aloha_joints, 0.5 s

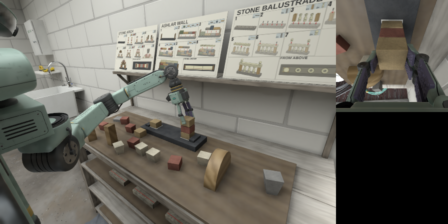R joints -38 93 69 87 -105 -96 38, 774 -121 150, 0 -34 -94, 100 -1 0, 49. Torso joints 601. Base. Camera 136 -551 498, 70 61 -37, 63 -77 -7
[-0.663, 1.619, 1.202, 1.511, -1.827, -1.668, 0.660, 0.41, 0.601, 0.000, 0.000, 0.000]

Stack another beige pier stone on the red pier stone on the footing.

[-0.663, 1.615, 1.204, 1.513, -1.824, -1.666, 0.661, 0.52, 0.601, 0.000, 0.000, 0.000]
